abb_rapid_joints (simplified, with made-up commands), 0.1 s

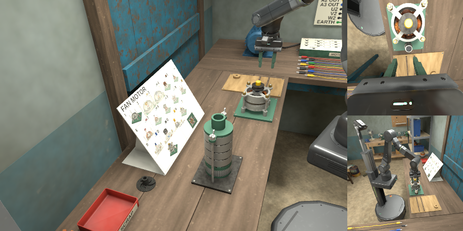R joints 9 30 91 0 59 -121, 503 -134 193, 0 0 -100, 92 38 0, 43. Torso joints 470. Base. Camera -64 939 726, 63 -54 -56, -69 -72 -9
MoveAbsJ [8.8,30.5,90.7,0.0,58.8,-121.2], v10, fine, tool0;
g_MoveTo 43.3;
Set_torso [470.0];
Set_base [0.0,0.0,0.0];

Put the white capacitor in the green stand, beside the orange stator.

MoveAbsJ [10.6,26.0,92.2,0.0,61.9,-122.9], v300, fine, tool0;
Set_base [0.1,-0.2,0.0];
